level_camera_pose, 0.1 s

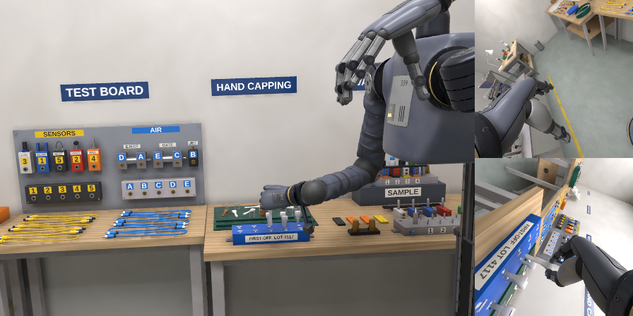R 92 387 1342, -4 36 93, -100 0 -4, 6, tips 16 30 125, 16 59 125, 6 45 63, -10 43 56, -22 42 51. L 213 20 635, 0 100 0, 100 0 2, 96, tips 15 12 123, 21 -106 124, 4 -106 125, -13 -107 122, -28 -104 102. Base. Camera 505, -1 17 99, 100 4 0
R523597586496536593400500496006t500500500i500500500m500500500r500500500l500500500 L553505409500600500600500502096t500500500i500500500m500500500r500500500l500500500 B500500500

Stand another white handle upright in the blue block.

R523599586496531595400500496000t501513496i501489496m500499501r500499500l500500501
